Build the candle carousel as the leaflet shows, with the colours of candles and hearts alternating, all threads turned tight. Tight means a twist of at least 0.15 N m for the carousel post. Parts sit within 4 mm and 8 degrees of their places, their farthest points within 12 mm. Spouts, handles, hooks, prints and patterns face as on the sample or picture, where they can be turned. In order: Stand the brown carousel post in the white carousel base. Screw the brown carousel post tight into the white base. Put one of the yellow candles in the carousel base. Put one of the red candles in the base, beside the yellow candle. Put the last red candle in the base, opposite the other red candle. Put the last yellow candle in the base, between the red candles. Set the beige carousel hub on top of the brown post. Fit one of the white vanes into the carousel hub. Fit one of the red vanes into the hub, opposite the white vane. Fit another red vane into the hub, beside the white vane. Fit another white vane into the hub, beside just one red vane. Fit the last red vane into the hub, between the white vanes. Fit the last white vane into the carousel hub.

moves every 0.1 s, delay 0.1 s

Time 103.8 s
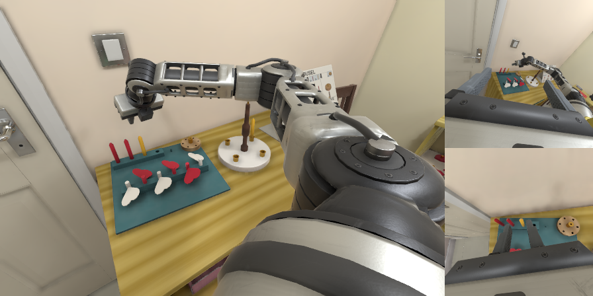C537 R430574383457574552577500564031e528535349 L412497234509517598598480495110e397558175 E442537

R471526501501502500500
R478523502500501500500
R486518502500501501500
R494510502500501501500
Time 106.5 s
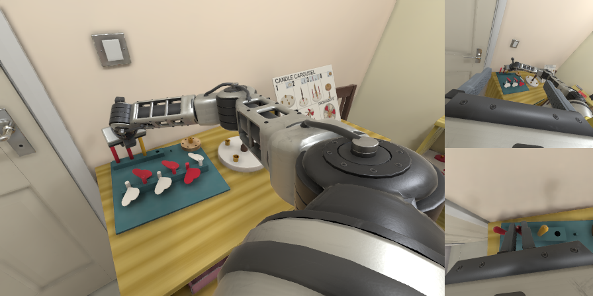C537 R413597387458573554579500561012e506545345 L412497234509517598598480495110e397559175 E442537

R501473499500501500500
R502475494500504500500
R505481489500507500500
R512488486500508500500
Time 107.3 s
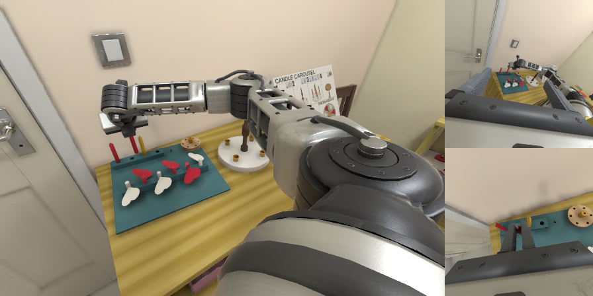C537 R425583383469573561589500545012e513540347 L412497234509517598598480495110e397559175 E442537

R554499519500518500500e531494503
R555500520499518499500
R555500521499518499500
R555499521500518500500
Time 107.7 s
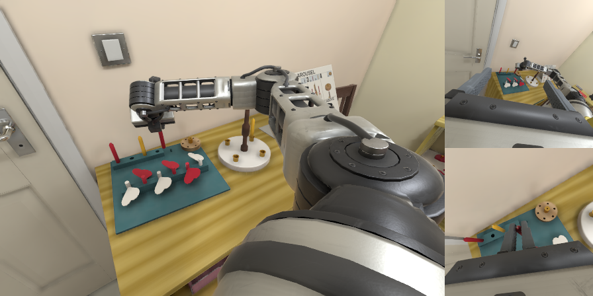C537 R448583390486573566598500521012e526538349 L412497234509517598598480495110e397559175 E442537

R556500521500518500500
R555499520500518500500
R555499520500518499500
R555500520500518499500
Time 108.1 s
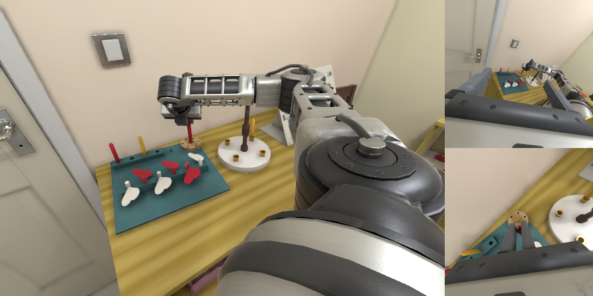C537 R472582399504573568600500494012e539537348 L412497234509517598598480495110e397558175 E442537

R555500520500518500500
R552501519500517500500
R548503517500516500500
R536506512500512500500
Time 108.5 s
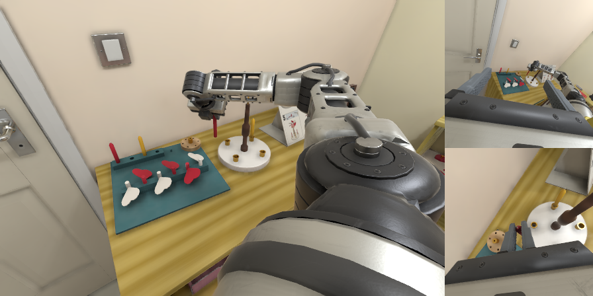C537 R494583408521573565595500469012e548536345 L412497234509517598598480495110e397558175 E442537

R523508508500508500500
R511506504
hold
hold
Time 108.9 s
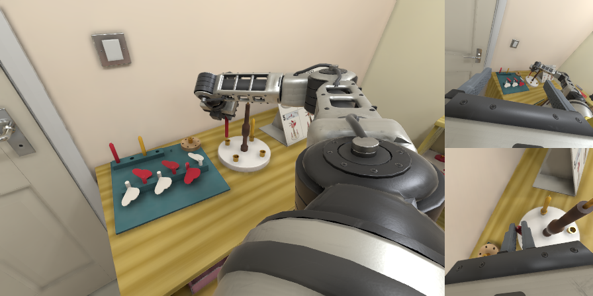C537 R503585411527573562592500460012e552536344 L412497234509517598598480495110e397558175 E442537

hold
R501504500
R502509501499501500500
R503511501
R501511501499500500500
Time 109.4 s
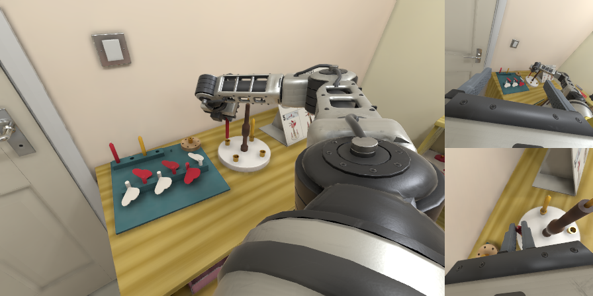C537 R503587411528574562591500459012e552536344 L412497234509517598598480495110e397558175 E442537

R500510500
R500510500
R500510500
R500512499
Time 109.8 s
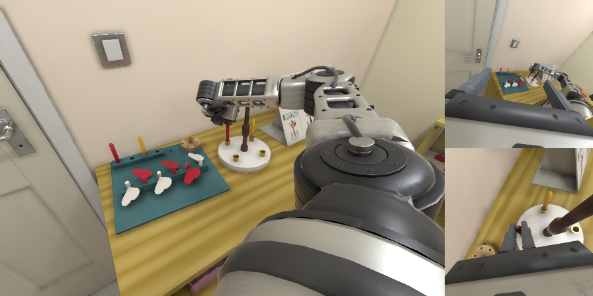C537 R504591411528574562591500459012e551537344 L412497234509517598598480495110e397558175 E442537

R500514499
R500514500
R500511500
hold
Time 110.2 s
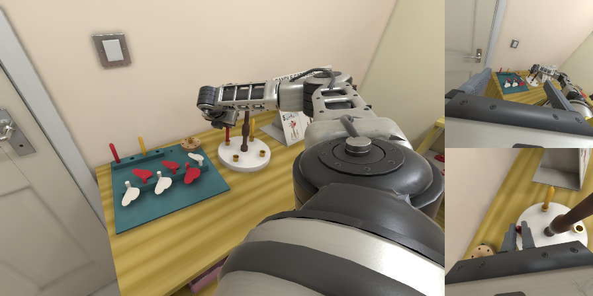C537 R504594411527573562591500459012e551538345 L412497234509517598598480495110e397559175 E442537

hold
R500504499
R500502499499500500519
hold
R500500500
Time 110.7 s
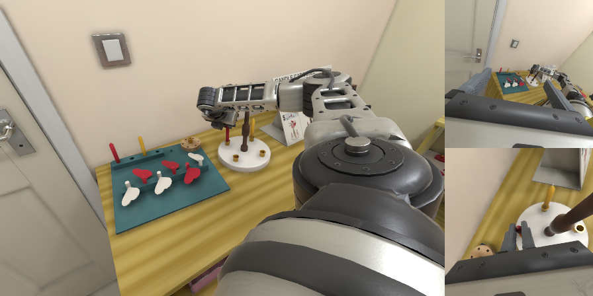C537 R504595411528574562591500459024e551538345 L412497234509517598598480495110e397559175 E442537

hold
R500498500
R499493498
R498485495
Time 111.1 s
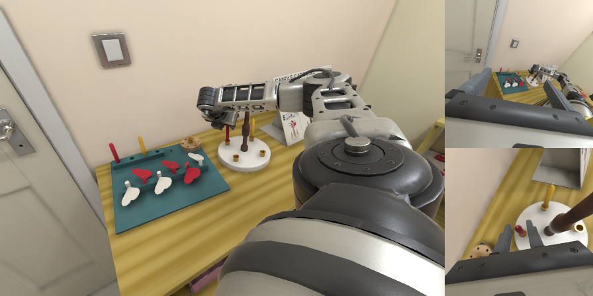C537 R504595411528574561591500459031e551538344 L412497234509517598598480495110e397558175 E442537

R496479493
R495476491499499500500
R489478490500495500500
R481482490500491500500
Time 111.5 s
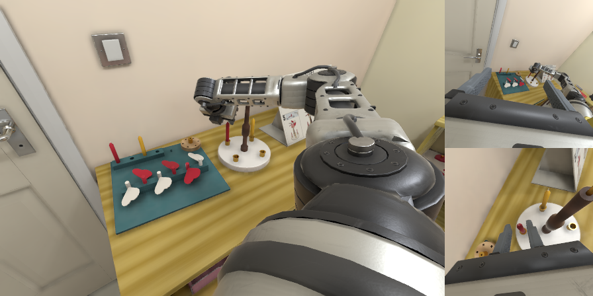C537 R502587408527574561592500460031e552537344 L412497234509517598598480495110e397558175 E442537

R468489489500486500500
R457495487500483500500e488498505
R451500486501481500500e483499506
R449502487501481500500
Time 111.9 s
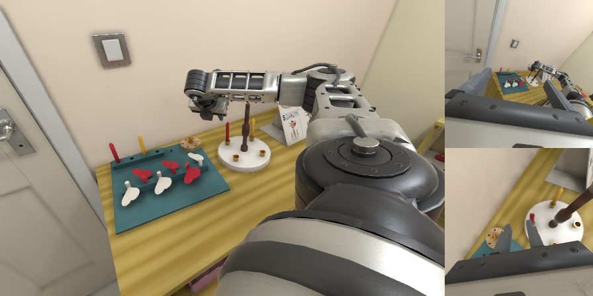C537 R490582403515574565597500477031e550536345 L412497234509517598598480495110e397559175 E442537

R450503487500481500500
R450503487500481501500
R450503486500481501500
R450504486500481500500
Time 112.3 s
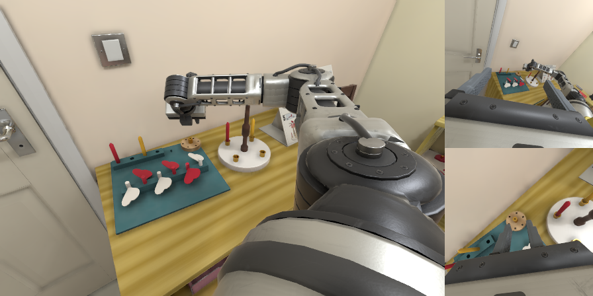C537 R468583398496574567600500505031e541537347 L412497234509517598598480495110e397559175 E442537

R450504486500481500500
R450503486500481500500e474500503
R451503485501481500500
R451502485501481500500
